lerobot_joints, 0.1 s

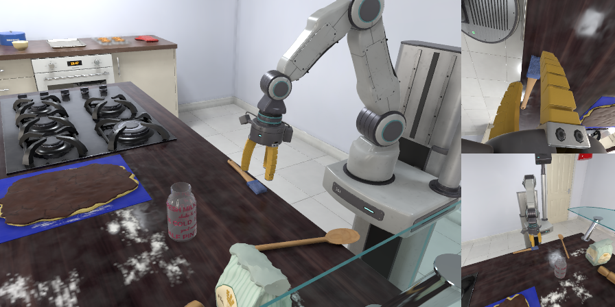R joints 17 19 122 34 -134, 404 -106 62, 9 -3 -100, 89 45 7, 62. Torso joints 492. Camera 928 552 533, -48 -75 -45, -85 53 3
{"j1.pos": 17.1, "j2.pos": 19.0, "j3.pos": 121.7, "j4.pos": 33.8, "j5.pos": -133.9, "grip.pos": 62, "t1.pos": 491.8}

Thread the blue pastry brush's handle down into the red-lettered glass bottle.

{"j1.pos": 17.1, "j2.pos": 23.3, "j3.pos": 117.1, "j4.pos": 39.1, "j5.pos": -131.8, "grip.pos": 61, "t1.pos": 491.8}
